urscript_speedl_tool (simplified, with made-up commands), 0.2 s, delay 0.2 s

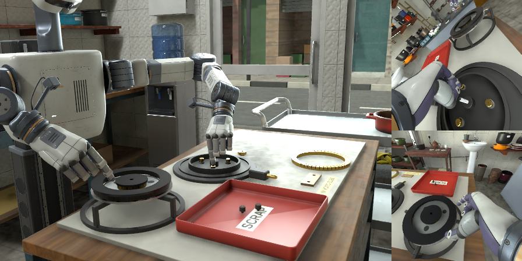R -222 273 794, 36 82 45, 78 0 -63, 54, tips 15 -1 125, 15 94 125, 7 44 74, -10 40 67, -21 39 59. L 43 356 1100, -3 99 -15, 22 15 96, 0, tips 21 -44 81, 17 -48 125, 6 -44 74, -10 -40 66, -22 -38 59. Base. Camera 406, -1 23 97, 100 3 0

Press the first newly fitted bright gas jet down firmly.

right: speedl(in_tool([0.000, 0.000, 0.000, 0.00, 0.00, 0.00]), a=5)
right: rq_move(109)
right: set_thumb([0.000, 0.000, 0.000])
right: set_index([0.000, 0.000, 0.000])
right: set_middle([0.000, 0.000, 0.000])
right: set_ring([0.000, 0.000, 0.000])
right: set_little([0.000, 0.000, 0.000])
left: speedl(in_tool([0.000, -0.009, -0.058, 0.00, 0.00, 0.00]), a=5)
left: rq_move(255)
left: set_thumb([0.000, 0.000, 0.000])
left: set_index([0.000, -0.008, 0.005])
left: set_middle([0.000, 0.000, 0.000])
left: set_ring([0.000, 0.000, 0.000])
left: set_little([0.000, 0.000, 0.000])
set_base([0.000, 0.000, 0.00])
